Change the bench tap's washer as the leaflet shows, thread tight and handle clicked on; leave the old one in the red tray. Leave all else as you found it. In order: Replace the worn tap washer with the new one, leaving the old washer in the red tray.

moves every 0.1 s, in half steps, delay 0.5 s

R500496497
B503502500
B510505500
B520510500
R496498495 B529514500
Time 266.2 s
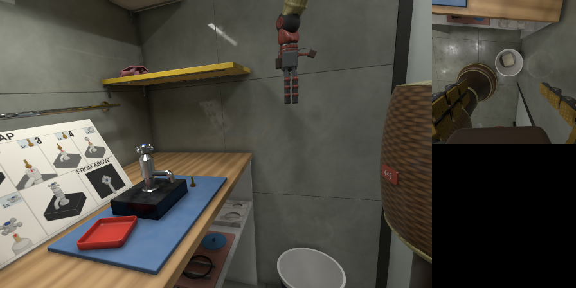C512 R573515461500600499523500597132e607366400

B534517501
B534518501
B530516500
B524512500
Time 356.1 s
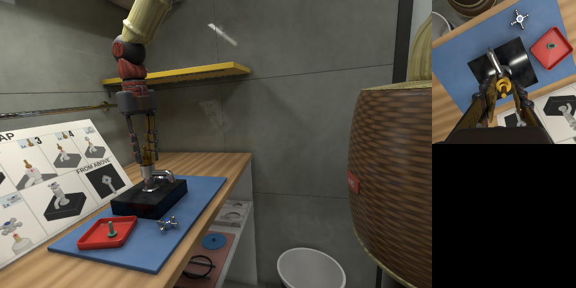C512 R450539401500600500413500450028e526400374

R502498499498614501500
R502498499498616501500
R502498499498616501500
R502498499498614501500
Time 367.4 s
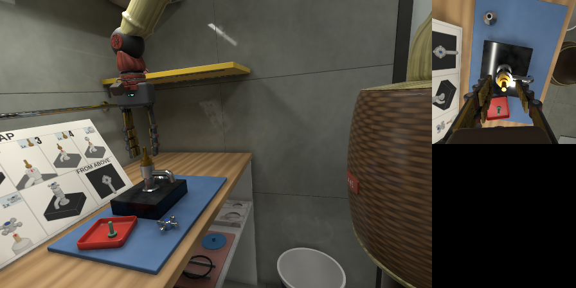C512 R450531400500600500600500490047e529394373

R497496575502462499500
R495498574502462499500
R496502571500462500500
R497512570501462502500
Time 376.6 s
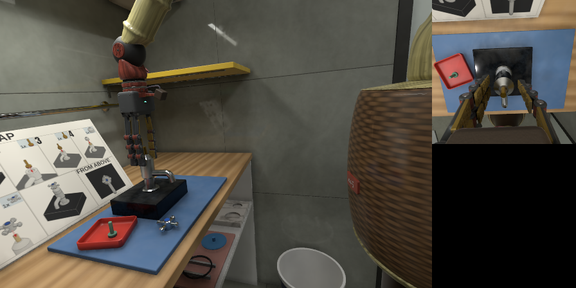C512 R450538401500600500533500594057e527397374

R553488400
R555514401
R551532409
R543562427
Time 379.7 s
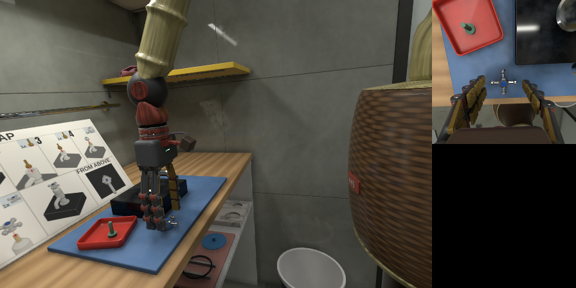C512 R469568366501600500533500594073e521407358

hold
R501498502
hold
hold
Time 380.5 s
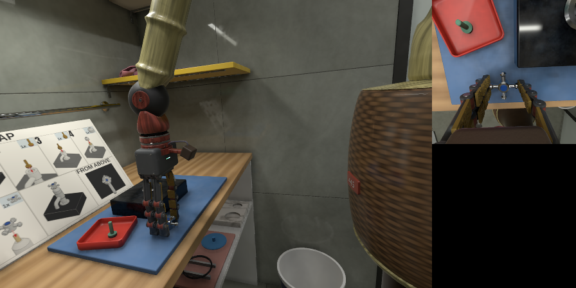C512 R469570366500600500533500594055e520408358

R501426502
R504410502
R500394503
R499388506
R497388512
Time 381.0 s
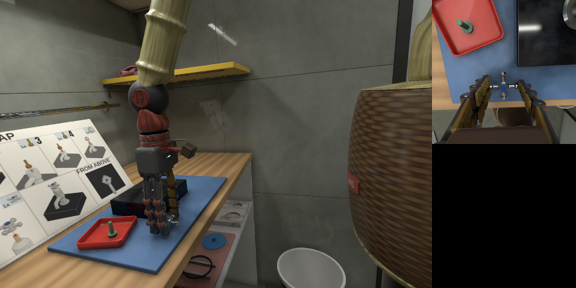C512 R469566366500600500533500594055e522405358

R491390522
R485396536
R476406551
R465430569
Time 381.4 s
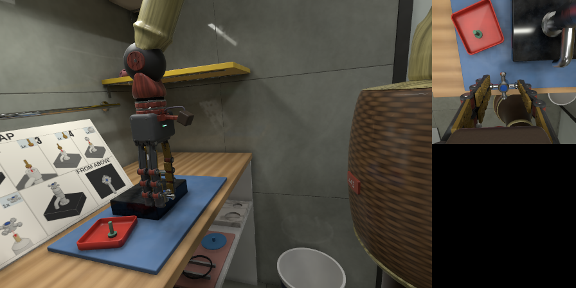C512 R469547366499600500533500594055e530391357

R457456585
R454480595
R452492596
R459502586
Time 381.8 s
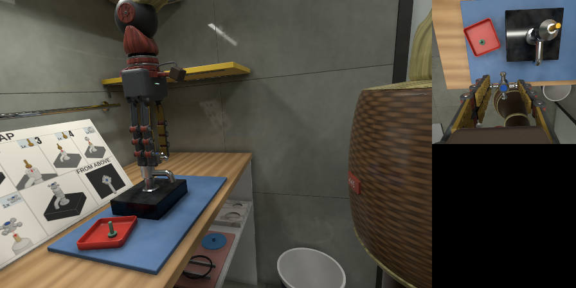C512 R465524374500600500533500594055e538381359

R466508571
R481516544
R491518522
R499512506
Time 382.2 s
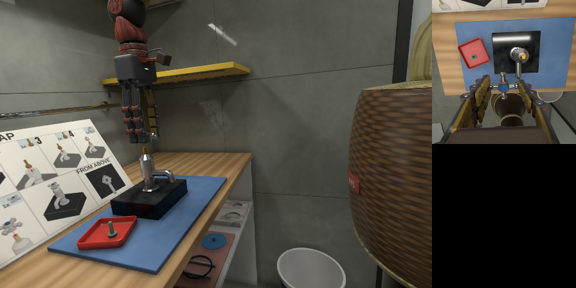C512 R455521393501600499533500594055e535385367

hold
R502496499
hold
hold
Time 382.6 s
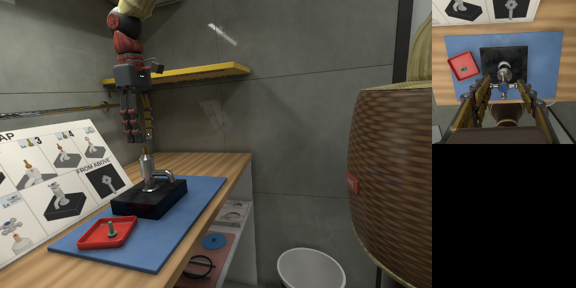C512 R451525401501600500533500594055e530391373

hold
R503498500
R504500499
R504504499
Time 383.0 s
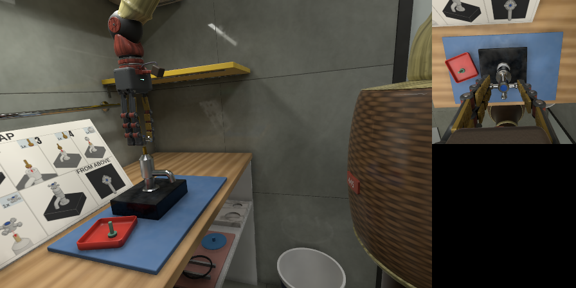C512 R451525401500600500533500594055e530391373

R503506500
R503508500
R503508500
R502510499
R503512500
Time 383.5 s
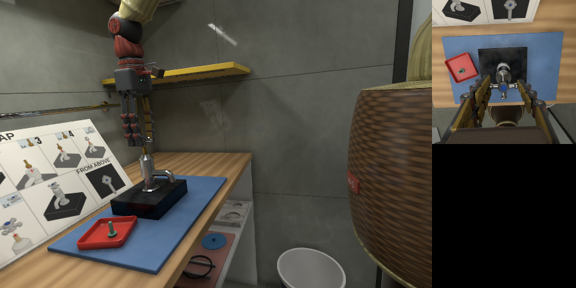C512 R451526401500600500533500594055e530392373

R503512500
R503506500
R503502500
hold
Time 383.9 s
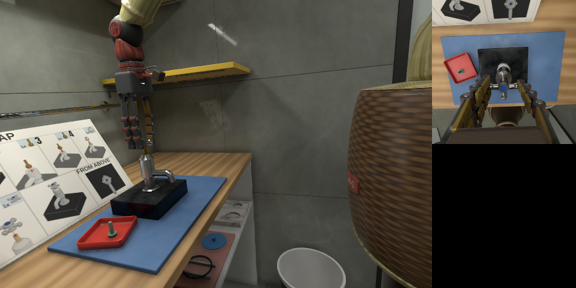C512 R451529401500600500533500594055e529393373

hold
hold
hold
R504498499
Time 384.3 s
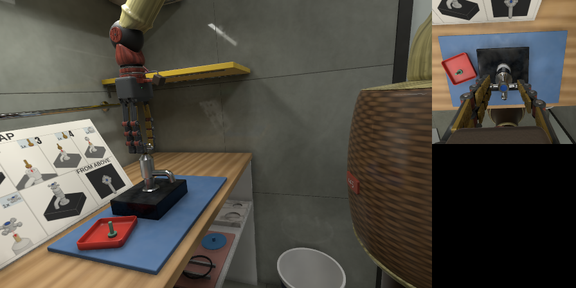C512 R451531401500600500533500594055e528394374

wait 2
R504504499
R507510500
R507514500
R509520498
R509524498
R509526498
hold
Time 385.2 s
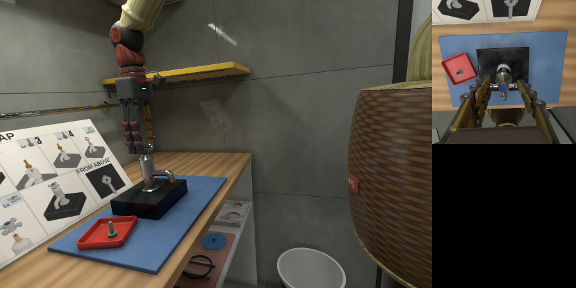C512 R451531401500600500533500594055e528394374

hold
R507512500
R506502501
R506496501
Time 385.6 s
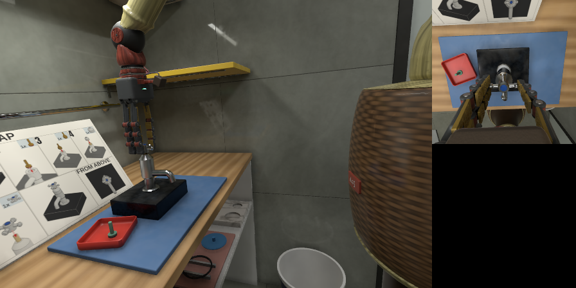C512 R450531401499600500533500594055e528395374

R506490501
hold
hold
R504494499
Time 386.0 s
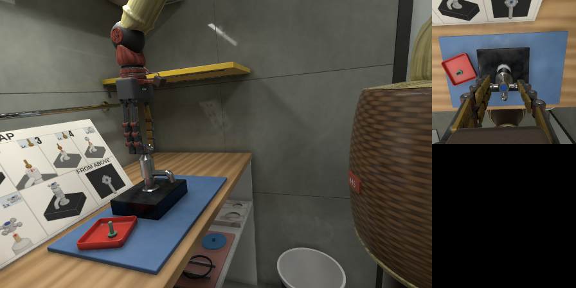C512 R450531401500600500533500594055e528395374

R504494499500500500500
hold
hold
R506494501500500500519
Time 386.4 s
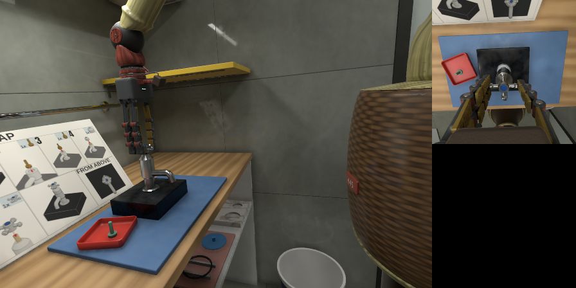C512 R450531401500600500533500594055e529394374

hold
hold
hold
hold
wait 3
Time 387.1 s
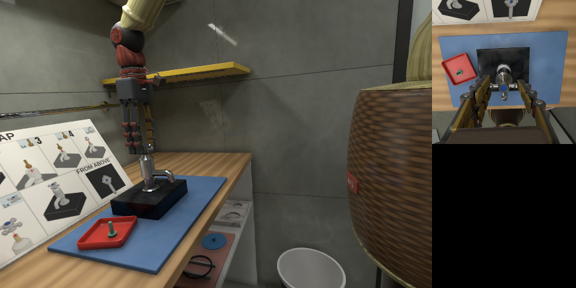C512 R451531401500600500533500594059e529394374

R502488499
R502466499
R506442498500500500516
R520424493
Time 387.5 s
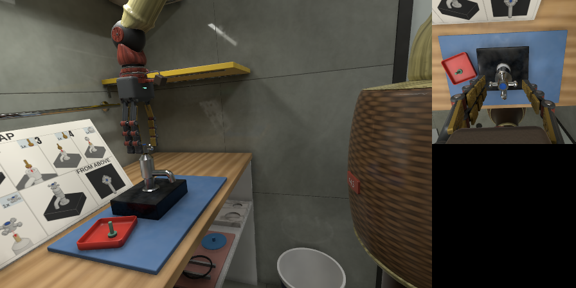C512 R451531401500600500533500594074e529394374

R540418487
R564426479
R581444474
R584460472
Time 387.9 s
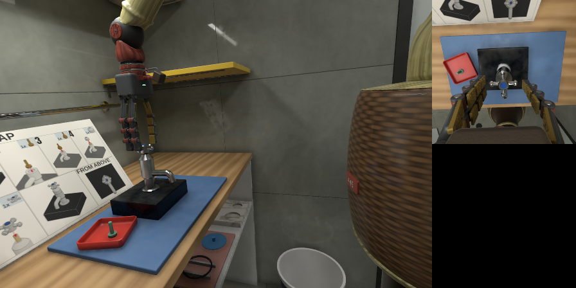C512 R451525401500600500533500594074e531391373

R572472476
R554482482
R536490488
R516494495
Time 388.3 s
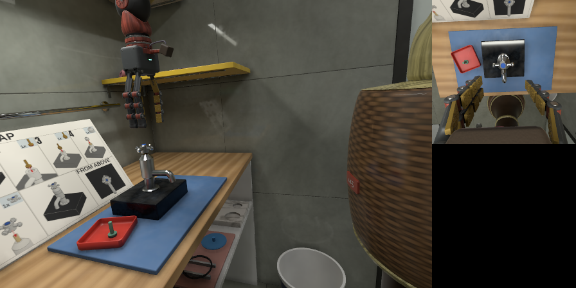C512 R464510396499600500533500594090e542377369

hold
hold
hold
hold
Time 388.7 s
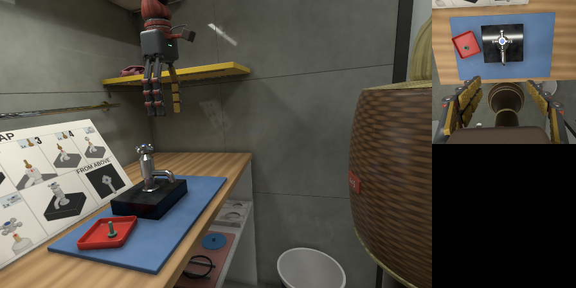C512 R474507393499600500533500594090e551371366

hold
hold
hold
hold
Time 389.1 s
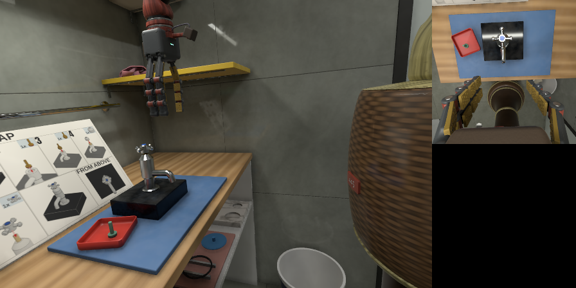C512 R474507393500600500533500594090e551370366

hold
hold
hold
hold
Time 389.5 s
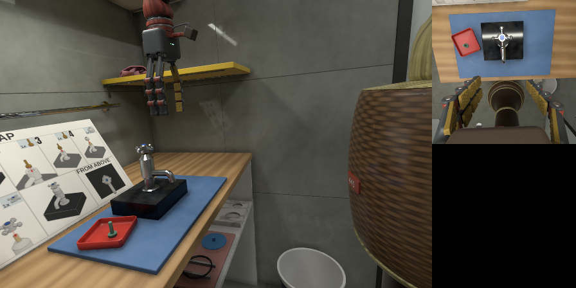C512 R474507393500600500533500594090e551370366

hold
hold
hold
hold
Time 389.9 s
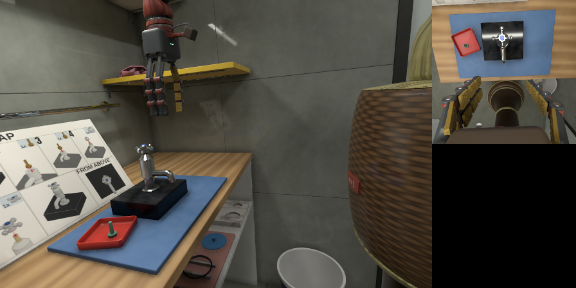C512 R474507393500600500533500594090e551370366

hold
